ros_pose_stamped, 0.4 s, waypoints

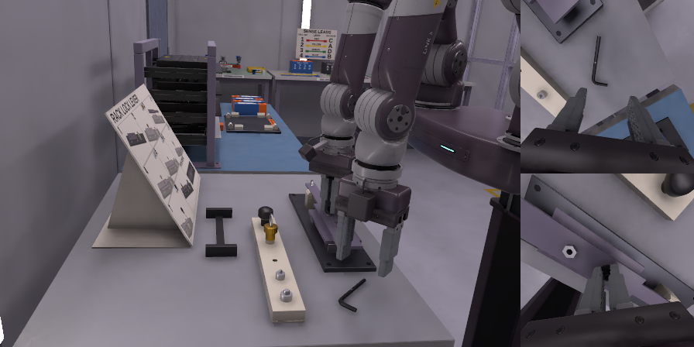R 340 -16 67, -1 0 -100, 71 -70 0, 12. L 362 254 92, 0 0 -100, -69 73 0, 60. Base. Camera 603 834 419, -12 -94 -31, -99 11 5
right_pose: {position: {x: 0.3396, y: -0.0161, z: 0.0672}, orientation: {x: 0.923, y: 0.385, z: -0.004, w: 0.000}}
right_gripper: {position: 0.0118}
left_pose: {position: {x: 0.3623, y: 0.2541, z: 0.0924}, orientation: {x: -0.371, y: 0.929, z: -0.002, w: 0.001}}
left_gripper: {position: 0.0599}
base: {forward: 0.0000, left: 0.0000, turn_left: 0.000}

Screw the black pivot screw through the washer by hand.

right_pose: {position: {x: 0.3392, y: -0.0158, z: 0.0664}, orientation: {x: 0.923, y: 0.385, z: -0.004, w: 0.000}}
right_gripper: {position: 0.0238}
left_pose: {position: {x: 0.3625, y: 0.2541, z: 0.0922}, orientation: {x: -0.371, y: 0.929, z: -0.002, w: 0.001}}
